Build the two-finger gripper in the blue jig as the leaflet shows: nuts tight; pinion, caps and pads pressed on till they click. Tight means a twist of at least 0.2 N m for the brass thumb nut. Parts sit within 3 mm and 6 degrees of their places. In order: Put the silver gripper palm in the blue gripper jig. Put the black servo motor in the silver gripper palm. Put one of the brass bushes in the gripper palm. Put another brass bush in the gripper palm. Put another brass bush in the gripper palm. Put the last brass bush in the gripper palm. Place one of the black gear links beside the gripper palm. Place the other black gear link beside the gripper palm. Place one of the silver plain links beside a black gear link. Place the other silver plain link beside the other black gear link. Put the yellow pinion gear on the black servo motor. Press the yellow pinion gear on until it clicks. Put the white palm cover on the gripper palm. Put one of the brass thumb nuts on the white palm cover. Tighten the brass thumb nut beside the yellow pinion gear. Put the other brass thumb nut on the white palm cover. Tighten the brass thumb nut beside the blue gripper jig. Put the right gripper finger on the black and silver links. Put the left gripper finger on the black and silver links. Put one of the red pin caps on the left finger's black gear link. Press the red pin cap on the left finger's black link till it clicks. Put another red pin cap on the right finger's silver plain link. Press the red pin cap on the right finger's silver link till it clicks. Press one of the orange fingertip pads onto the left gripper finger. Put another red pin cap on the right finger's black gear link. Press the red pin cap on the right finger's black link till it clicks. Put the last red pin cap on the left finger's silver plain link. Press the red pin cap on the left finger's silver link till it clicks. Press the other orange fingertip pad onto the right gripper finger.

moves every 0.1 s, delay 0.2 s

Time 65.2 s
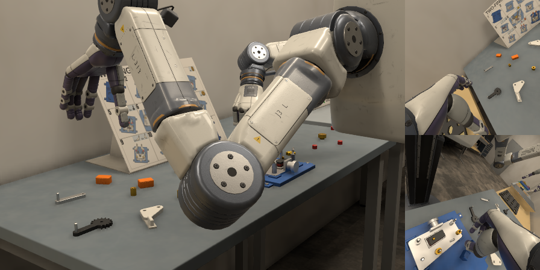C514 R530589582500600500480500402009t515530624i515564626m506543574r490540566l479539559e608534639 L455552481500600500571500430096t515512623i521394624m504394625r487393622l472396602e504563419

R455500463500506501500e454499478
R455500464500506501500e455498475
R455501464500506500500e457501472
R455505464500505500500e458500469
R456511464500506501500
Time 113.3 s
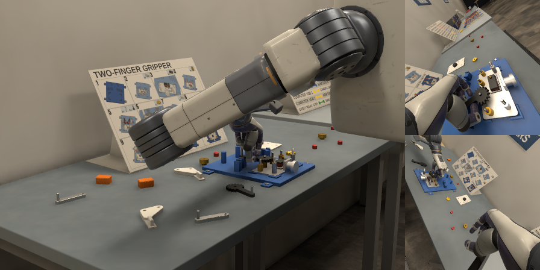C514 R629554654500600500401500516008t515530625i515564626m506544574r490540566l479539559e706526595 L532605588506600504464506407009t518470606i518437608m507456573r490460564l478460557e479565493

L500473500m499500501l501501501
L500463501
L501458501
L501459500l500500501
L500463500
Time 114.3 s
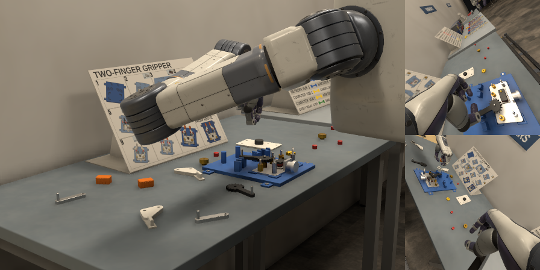C514 R629554654500600500401500516008t515530625i515564626m506544574r490540566l479539559e706526595 L532581589506600504464506407009t518470606i518436608m506456574r490460566l478461559e475554498

hold
R500498500 L500498500
R500492500e500495500 L500492500e499490500
R500484500e500486500 L500484500e499482500
R500476500e500478500 L500476500e499475500
R500471500e500476501 L500472499e499474501
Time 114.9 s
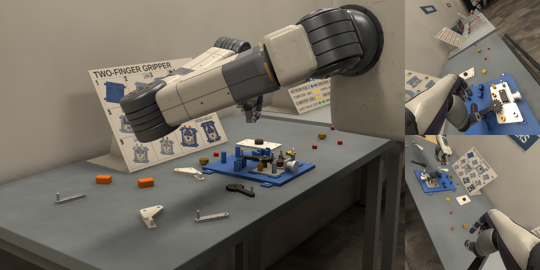C514 R629552654500600500401500516008t515530625i515564626m506544574r490540566l479539559e706526595 L532578589506600504464506407009t518470606i518436608m506456574r490460566l478461559e474553498

R500472500e499477501 L500472500e499475501
R500477500e500478500 L500476500e500477500
R500478500e500477499 L500478501e500477500
R500476500e500476500 L500477500e500476500
R500476500e500476500 L500476500e500477500
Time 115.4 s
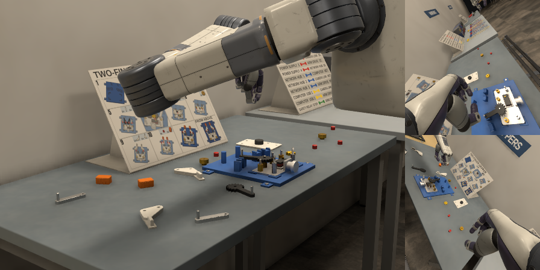C514 R629540654500600500401500516008t515530625i515564626m506544574r490540566l479539559e705515596 L532566589506600504464506407009t518470606i518436608m506456574r490460566l478461559e474541499

R500480500e500477499 L500479500e500479499
R500486500e501479498 L500486500e501482498
L500494500
hold
hold
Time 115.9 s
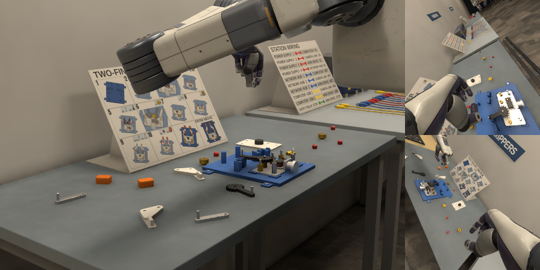C514 R629530654500600500401500516008t515530625i515564626m506544574r490540566l479539559e706504595 L532556589506600504464506407009t518470606i518436608m506456574r490460566l478461559e474530499

hold
hold
hold
B500497502
B501490506
B502480511
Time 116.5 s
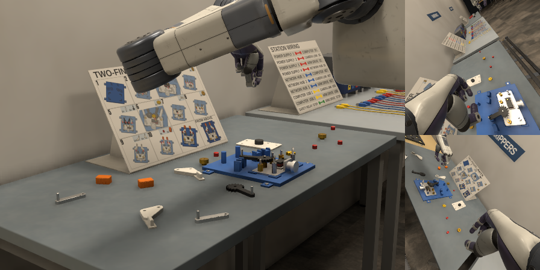C514 R629530654500600500401500516008t515530625i515564626m506544574r490540566l479539559e706503595 L532556589506600504464506407009t518470606i518436608m506456574r490460566l478461559e474530498

B503470516
B504461521
B504453526
B503446530
B503439534
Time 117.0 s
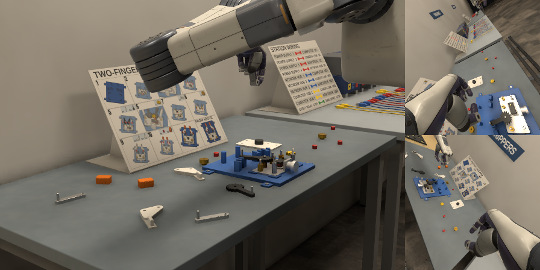C514 R629530664500600500401500512008t515530625i515564626m506544574r490540566l479539559e709503609 L535556594506600505468506406009t518470606i518436608m506456574r490460566l478461559e482530502

B502434537
B500431538
B498429539
B496427540
B493428540
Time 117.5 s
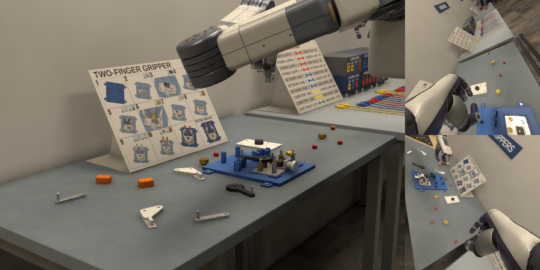C514 R630530690500600500400500500008t515530625i515564626m506544574r490540566l479539559e716503645 L546556610505600505479506402009t518470606i518436608m506456574r490460566l478461559e504530511

B492430539
B491432538
B489437535
B488443532
B489451528
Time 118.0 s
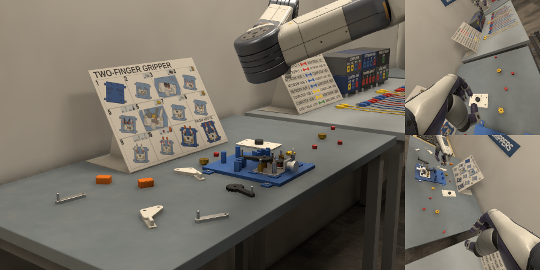C514 R632530715500600500401500487008t515530625i515564626m506544574r490540566l479539559e723503685 L558556625504600506492506400009t518470606i518436608m506456574r490460566l478461559e532530523

B490459524
B491468519
B493476514
B496485509
hold
